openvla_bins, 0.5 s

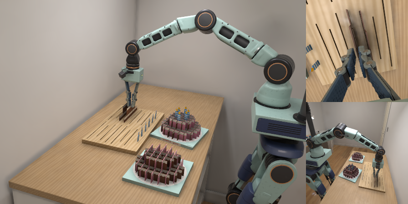R -109 4 1511, -6 92 38, -95 -17 26, 10. Base. Camera 669, 6 -92 -37

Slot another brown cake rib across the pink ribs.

128 128 128 128 128 128 0 128 128 128
